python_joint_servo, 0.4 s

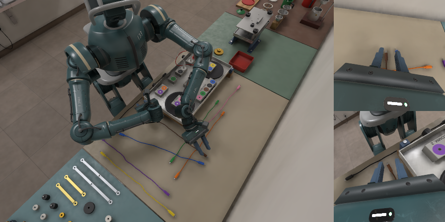R joints 74 34 -86 105 125 -95 83, 266 -79 54, -75 14 -64, 18 98 0, 32. L joints 90 6 -106 72 42 -59 -95, 658 -24 58, 77 -5 -64, -5 -100 2, 32. Torso joints 320. Base. Camera 779 -360 924, -39 34 -86, 67 74 0
right.servo_j([1.289, 0.591, -1.508, 1.839, 2.185, -1.665, 1.451])
right.gripper.move(0.032)
left.servo_j([1.568, 0.104, -1.849, 1.259, 0.740, -1.029, -1.651])
left.gripper.move(0.032)
torso.move(0.320)
base.move(0.000, 0.000, 0.000)

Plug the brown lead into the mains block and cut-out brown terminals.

right.servo_j([1.265, 0.600, -1.523, 1.837, 2.150, -1.649, 1.436])
right.gripper.move(0.026)
left.servo_j([1.537, 0.091, -1.866, 1.234, 0.712, -1.016, -1.641])
left.gripper.move(0.023)
